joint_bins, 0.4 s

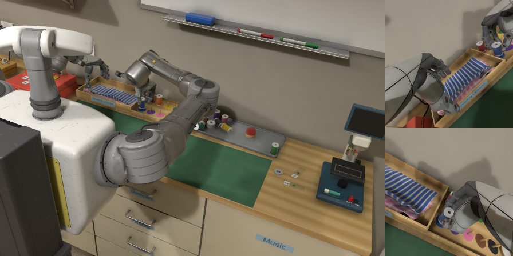R joints 85 19 -71 70 -130 67 -103, 710 139 59, 5 18 -98, 100 0 5, 20, tips 16 33 134, 25 68 135, 6 69 135, -11 63 131. L joints 100 83 -121 117 42 -26 75, 672 339 118, 13 -3 -99, -96 23 -14, 77, tips 11 -4 134, 25 -97 135, 6 -98 135, -12 -98 131. Torso joints 615. Base. Camera -465 -562 851, 77 30 -56, 40 -91 7

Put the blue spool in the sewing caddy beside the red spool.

126 126 126 126 126 125 129 13 128 128 128 128 128 128 128 128 128 128 128 128 128 128 128 128 128 128 128 189 128 128 128 128 128 128 128 128 128 128 128 128 128 128 128 128
